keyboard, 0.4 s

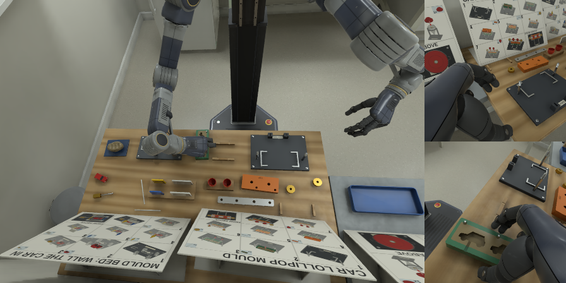R -127 800 407, 0 94 34, 100 0 -1, 66, tips 15 6 125, 24 87 125, 6 87 125, -10 40 66, -21 39 59. L 395 672 402, -59 81 5, 28 14 95, 66, tips 15 -7 124, 24 -87 125, 6 -87 125, -10 -40 66, -21 -39 59. Base. Camera 1647, -9 88 46, 100 10 0

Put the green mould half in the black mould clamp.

R> f6
